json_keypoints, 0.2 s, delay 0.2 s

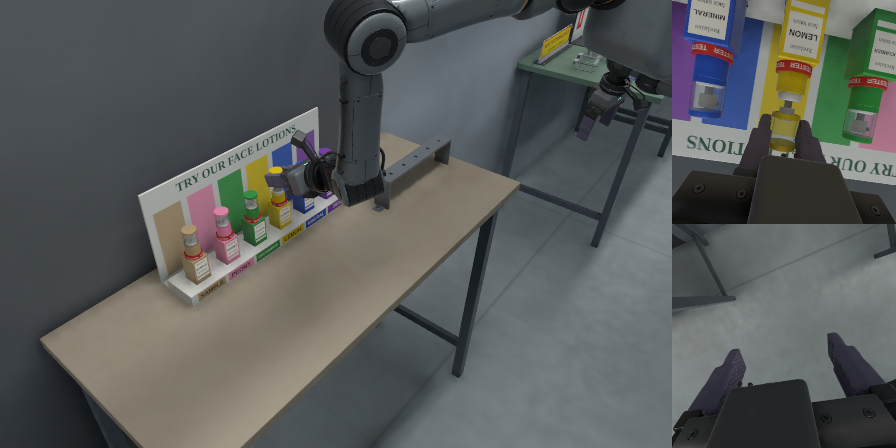R 299 -237 933, 19 -6 -98, 25 -96 11, 94. L 335 646 976, 82 42 -39, -45 89 0, 29. Base. Camera -647 919 1611, 73 -31 -60, -39 -92 0
{"right": {"points": [276.4, -230.2, 1050.6, 284.8, -182.7, 926.8, 313.8, -292.3, 939.2]}, "left": {"points": [236.6, 596.3, 1023.3, 323.9, 668.3, 976.4, 346.1, 624.5, 976.3]}, "base": [0.0, 0.0, 0.000]}

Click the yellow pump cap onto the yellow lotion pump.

{"right": {"points": [276.4, -230.3, 1050.6, 284.8, -182.8, 926.9, 313.8, -292.3, 939.2]}, "left": {"points": [236.5, 595.6, 1009.1, 325.9, 663.4, 962.2, 343.8, 628.2, 962.1]}, "base": [-0.1, 0.2, 0.000]}
